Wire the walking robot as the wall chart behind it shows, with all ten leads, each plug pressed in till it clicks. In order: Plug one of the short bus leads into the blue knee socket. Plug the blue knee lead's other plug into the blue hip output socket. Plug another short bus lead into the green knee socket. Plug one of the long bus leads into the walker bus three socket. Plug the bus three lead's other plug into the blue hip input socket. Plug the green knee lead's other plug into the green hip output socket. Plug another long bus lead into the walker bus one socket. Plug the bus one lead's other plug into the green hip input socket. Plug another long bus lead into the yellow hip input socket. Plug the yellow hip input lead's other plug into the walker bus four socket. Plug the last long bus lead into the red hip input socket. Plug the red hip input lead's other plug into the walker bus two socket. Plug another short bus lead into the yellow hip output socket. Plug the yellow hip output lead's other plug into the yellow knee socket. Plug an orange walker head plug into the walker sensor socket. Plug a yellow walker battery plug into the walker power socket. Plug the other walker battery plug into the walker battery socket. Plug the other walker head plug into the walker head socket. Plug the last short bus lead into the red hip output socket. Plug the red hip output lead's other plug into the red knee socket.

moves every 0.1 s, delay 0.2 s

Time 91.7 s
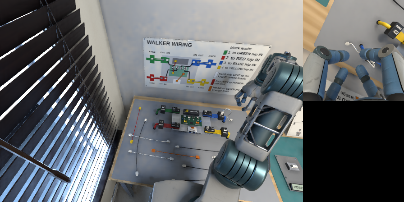C549 R629655376500600500406500535025t500475657i530500657m500520657r470500657e590566319

Rt500481503
Rt500474505i494500501r507500500
Rt500474503i493500499r507500499
Rt500473500i495500499r505500499
Rt500474498
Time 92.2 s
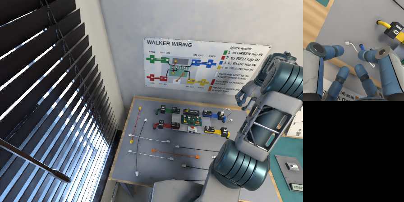C549 R629655376500600500406500535045t500452661i524500658m500516657r476500658e590566319

Rt500481499
Rt500487499
Rt500489499
Rt500489498
Rt500490498
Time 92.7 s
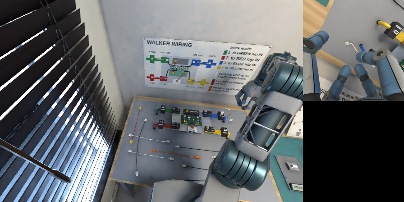C549 R629655376500600500406500535079t500418660i520500657m500516657r480500657e590566319

Rt500493498
R500500500500502500500t500496499
R501502501500508500500
R501504502500516500500
R502507504500525500500
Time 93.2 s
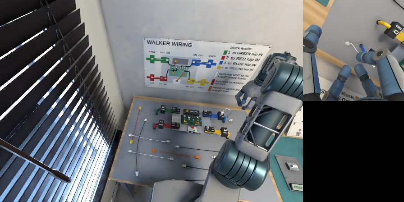C549 R629655376500600500408500539090t500407657i520500657m500516657r480500657e590567320

R503508505500532500500
R503509505500536500500
R503509505500537500500
R502510505500538500500
R503510505500538500500
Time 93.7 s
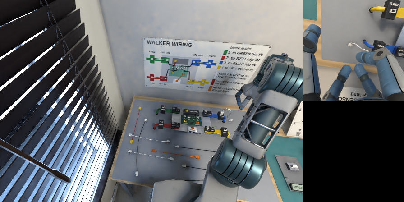C549 R630660379500600500445500583090t500407657i520500657m500516657r480500657e590570324

R503509505500538499500
R503509505500538499500
R502509506500537500500
R503510506501537500500
R503510506501537500500
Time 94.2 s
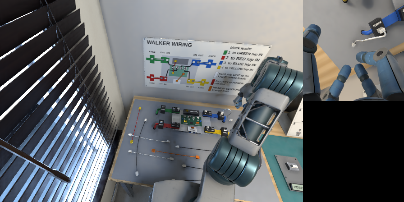C549 R632664381500600500506500600090t500407657i520500657m500516657r480500657e591574328

R503512505500536500500
R502518504500529500500
R502524503501521500500
R501530501501512500500
R501534500500505500500
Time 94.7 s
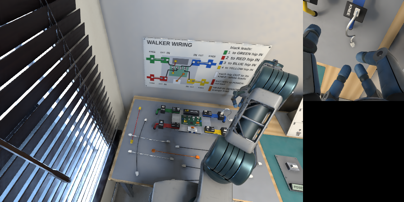C549 R633672384500600500562500578090t500407657i520500657m500516657r480500657e592580332

R500535500
R500534500
R500531500
R500527500
R500516500
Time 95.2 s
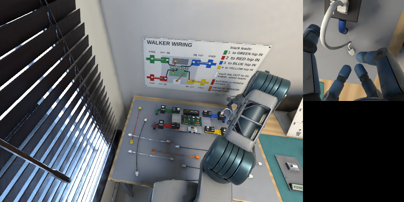C549 R633691384500600500568501573090t500407657i520500657m500516657r480500657e595588336

hold
hold
hold
R500500500
R500501498500502499500
